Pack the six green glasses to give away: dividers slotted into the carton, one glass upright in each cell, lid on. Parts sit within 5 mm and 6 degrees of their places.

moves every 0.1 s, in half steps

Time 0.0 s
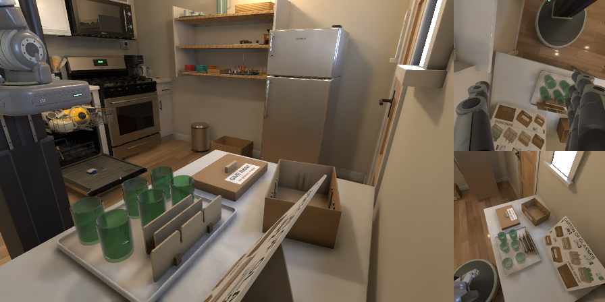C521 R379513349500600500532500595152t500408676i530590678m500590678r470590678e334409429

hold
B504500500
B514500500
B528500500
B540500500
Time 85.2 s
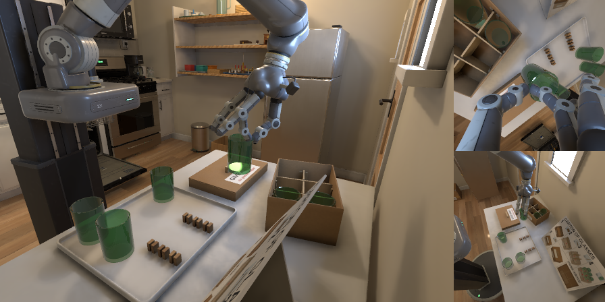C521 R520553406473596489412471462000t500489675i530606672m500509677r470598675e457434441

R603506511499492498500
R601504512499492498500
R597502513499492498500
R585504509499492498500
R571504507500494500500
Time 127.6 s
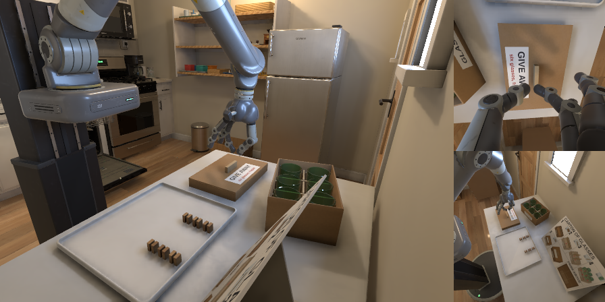C521 R508579450493600504416492554005t500490675i530594676m500519678r470594676e456442404

R464528525499490498500
R482526513499496498500e511510502
R493518505500498500500e508510497
hold
hold
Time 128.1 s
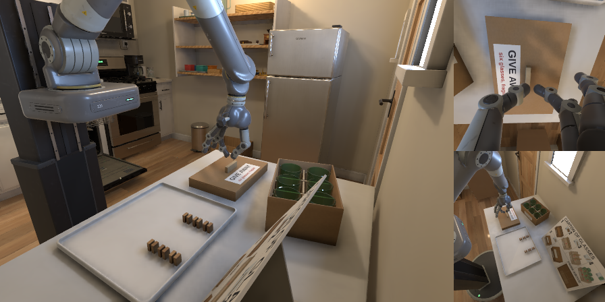C521 R504584453494600504414493550005t500490675i530594676m500519678r470594676e457443406

hold
R499514498t500490500i500525486r500525486
R499528498t500483500i500524486m500507500r500524486
R500534500i500520486r500520487
R500532500i500512490r500512490
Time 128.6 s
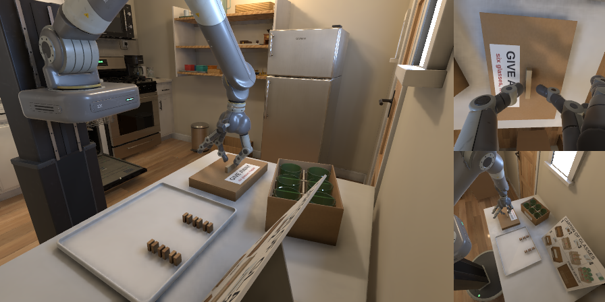C521 R504590453494600504414493550025t500475675i530618662m500524678r470618662e460446407

R500528500
R500522500
R500512500
hold
hold
hold
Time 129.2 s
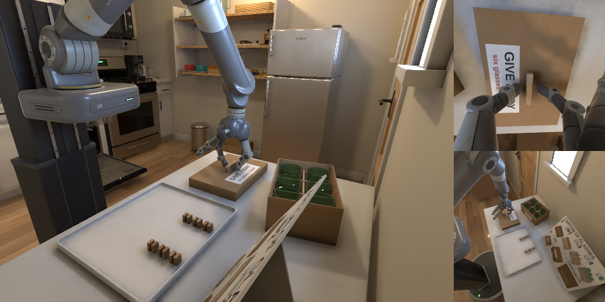C521 R504594453494600504414493550029t500473675i530625657m500525678r470624657e462449407

hold
Rt500504500m500495500
hold
hold
Rt500504500m500495500
hold
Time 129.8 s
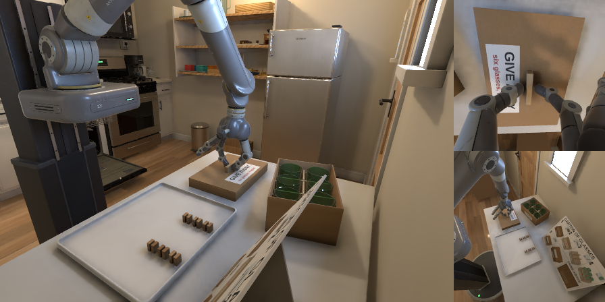C521 R504594453494600504414493550018t500477675i530625657m500519678r470624657e462449407

Rt500504500m500495500
Rt500504501m500495500
Rm500495500
Rt500504500m500495500
Rt500505500m500499500
Rt500507497i500497502m500489495r500498502
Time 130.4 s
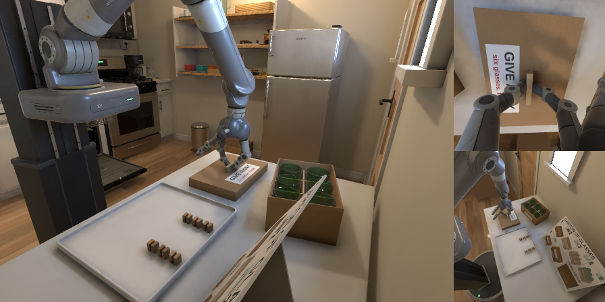C521 R504594453494600504414493550008t500482676i530625657m500514679r470624657e462449407

Rt500514494i500493506m500478489r500496504
Rt500519490i500493506m500468483r500493506
Ri500492506m500470484r500492506
Rt500519491i500492506m500469484r500492506
Ri500492506r500492506
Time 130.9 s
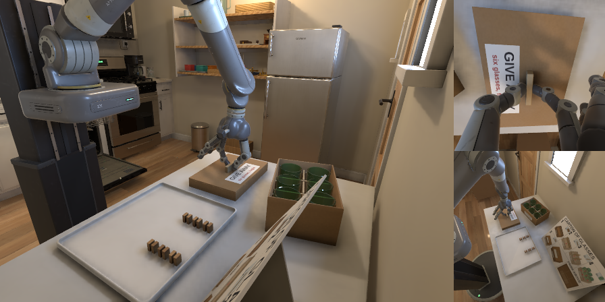C521 R504594453494600504414493550005t500484675i530613666m500513677r470614665e462449407

Ri500492505r500492505
Ri500492505r500492505
Ri500492505r500492505
R500492500i500492505r500492505
R500476500i500492504r500492504
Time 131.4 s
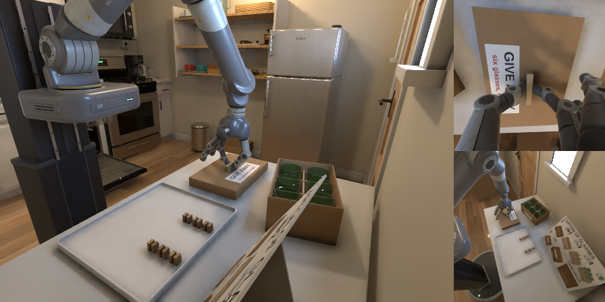C521 R504593453494600504414493550005t500484675i530601674m500513677r470602673e462449407

R500458500r500492504
R498442501
R499428498500502500500i500497501r500496502
R500414500
R504412495500508500500
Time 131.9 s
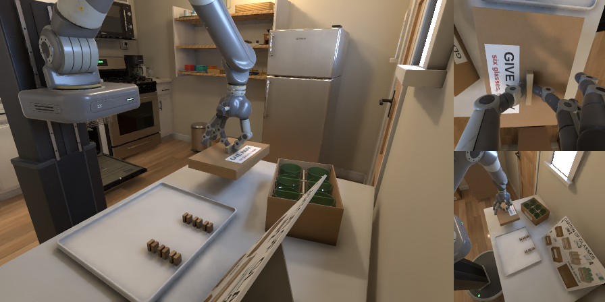C521 R505573453495600504415494552005t500484675i530595676m500513677r470595676e453438406

R512422489500520500500
R522440480501534502500
R529460472500544503500
R531476468500552503500
R535490466500558500500
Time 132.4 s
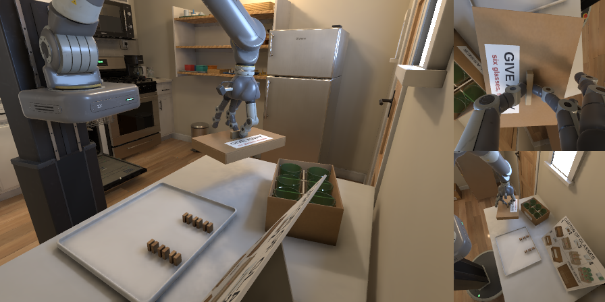C521 R511561446495600506441493581005t500484675i530595676m500513677r470595676e445431407

R535498463500560500500
R537500462500560500500
R537502462499560498500
R536502465499558498500e508508497
R535500466500560500500
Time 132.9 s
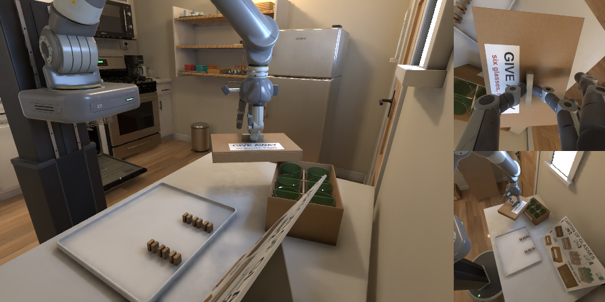C521 R522561436499600507496493600005t500484675i530595676m500513677r470595676e447432406

R535502463500560500500
R535502463499560498500
R536502465499560498500
R536500465500560500500
R535500463500560500500
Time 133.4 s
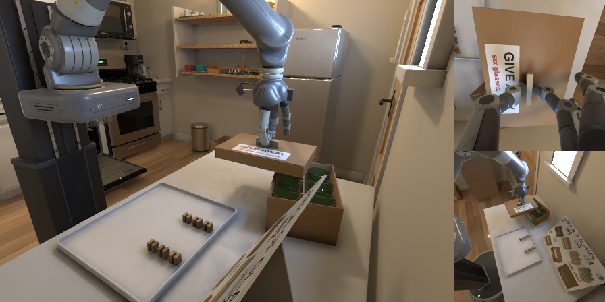C521 R532562426503600506552493585005t500484675i530595676m500513677r470595676e450435408

R535500463499560498500
R536502465499560498500
R537502466499560498500
R536502465499560498500
R535500463500558500500
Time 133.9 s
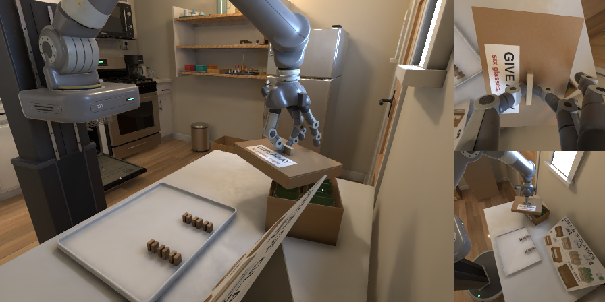C521 R543562414506600502593494536005t500484675i530595676m500513677r470595676e456439411

R535500463500560500500
R536502465499560498500
R536502468499556498500
R531500471499552498500
R526500474499544498500
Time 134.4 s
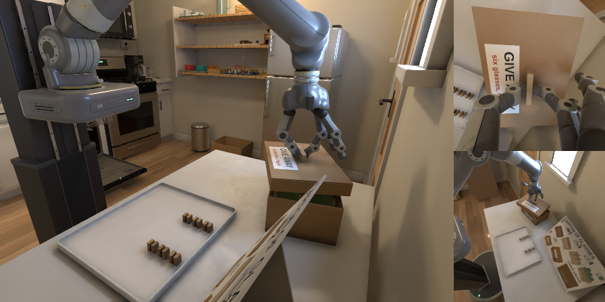C521 R552563406507600499599493489005t500484675i530595676m500513677r470595676e461444414

R521500478500534500500
R516500484500526500500
R510500490499516498500
R502500496499506498500
hold
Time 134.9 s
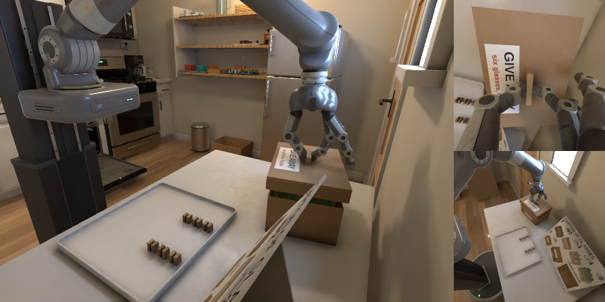C521 R555563403507600498596493472005t500484675i530595676m500513677r470595676e464447415

hold
R500500500
R501506502
R500518503500500497500
R500526503
R498524501
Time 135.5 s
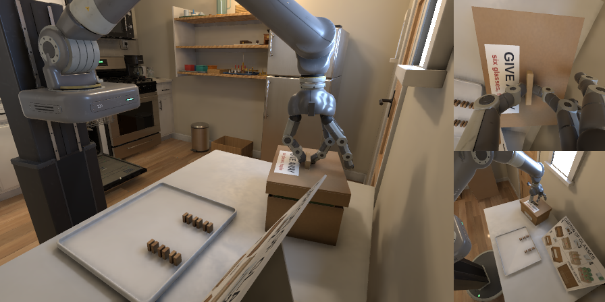C521 R555566403508600498596492472005t500484675i530595676m500513677r470595676e464448415

R500522500499500498500
R500522500
R500522500
R500524500
R500522500
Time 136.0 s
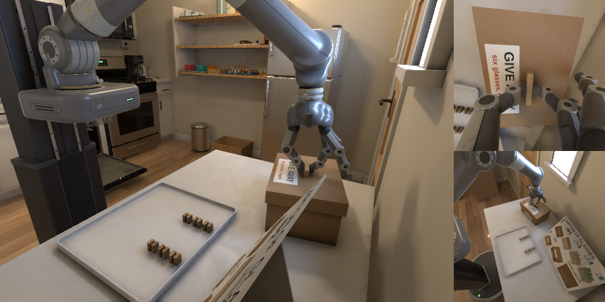C521 R555574404508600497596491472005t500484675i530595676m500513677r470595676e467451415

R500518500
R500514500
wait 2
Rt500514494m500476488
Rt500505498m500491497
Rt500499500m500501500
Rt500498500m500502500
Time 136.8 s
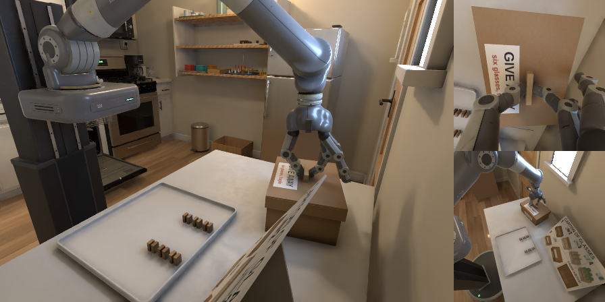C521 R555576404509600497595491472008t500483675i530595676m500515678r470595676e467452415

Rt500497500m500503500
Rt500496500m500503500
Rt500492500i500514493m500507500r500515492
Rt500491501i500520489r500520489
Rt500491501i500520488m500504500r500520488
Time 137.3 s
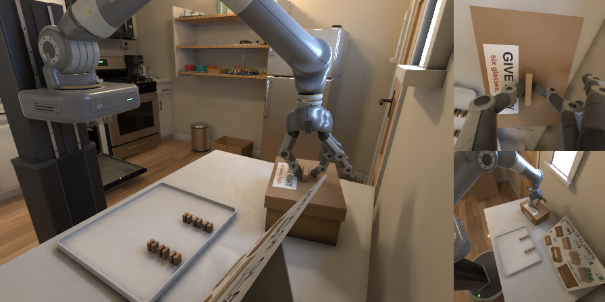C521 R555576404509600497595491472021t500476675i530610668m500522678r470610668e467452415

Rt500492501i500516489r500515489
R497500500t500494501i500511491r500510492
R497486500i500507494r500507494
R500466500t500497501
R500446500t500502500r500502498
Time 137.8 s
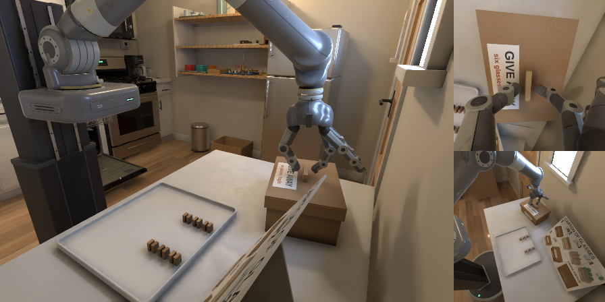C521 R555569403509600497595491472028t500471676i530624658m500522678r470624658e465449415

R500432500t500504500i500501499
R500422500r500501499e476468497
R500418500t500503500e474468498
R500424500
R500434500
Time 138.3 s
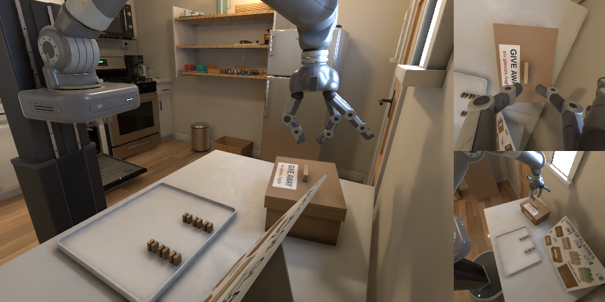C521 R555550404509600497595491472024t500475676i530624657m500522678r470624657e459441416

R500452500
R502466499
R500482500
hold
hold
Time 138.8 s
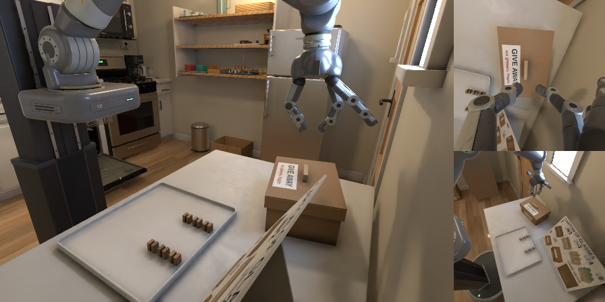C521 R555543404509600497596491472024t500475676i530624657m500522678r470624657e457439417

hold
hold
hold
hold
hold
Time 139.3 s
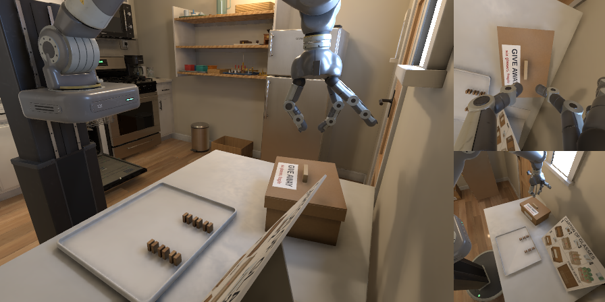C521 R555543404509600497595491472024t500475676i530624657m500522678r470624657e458439417

hold
hold
hold
hold
hold
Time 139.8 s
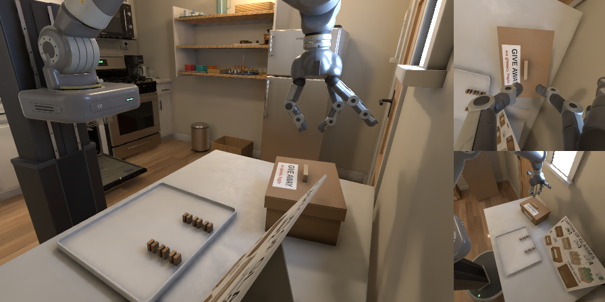C521 R555543404509600497595491472024t500475676i530624657m500522678r470624657e458439417

done
